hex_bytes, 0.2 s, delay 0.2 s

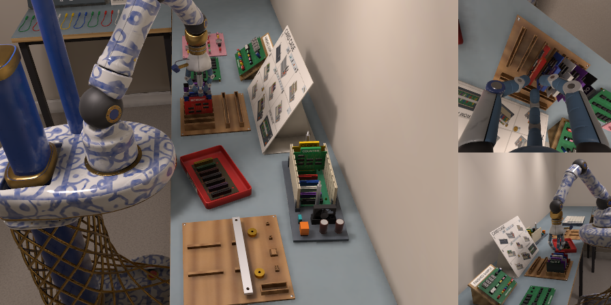R -130 881 1451, -1 100 -1, -9 1 100, 19, tips 0 -18 147, 15 9 147, -15 9 147. Base. Camera 1003, -2 63 78, 100 3 0

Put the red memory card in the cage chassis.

7FC7F78887E37E3800EEA80084D7FF7C27D87FC8357DA801800800800
